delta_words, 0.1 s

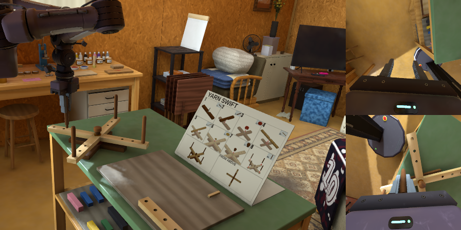R -382 475 1202, 1 100 0, 40 0 92, 15. L -513 442 1658, 0 100 0, 29 0 -96, 52. Base. Camera 647, 3 36 93, 100 -9 0

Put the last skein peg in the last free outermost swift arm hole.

R left 38 down 1 away 38 tipaway 0 close 15 L right 0 B500500500
